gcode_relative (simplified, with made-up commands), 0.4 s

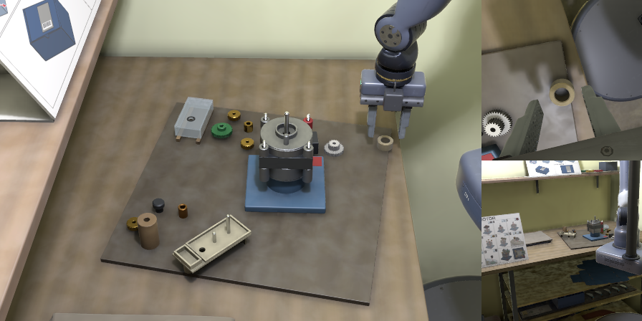R 227 -232 49, 0 0 -100, -91 41 0, 46. Camera 823 742 942, -23 -72 -65, -95 32 -2

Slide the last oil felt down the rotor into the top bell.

G91 G1 X-0.1 Y0.1 Z-8.3 A-0.2 B0.1 C-0.2 S45.6
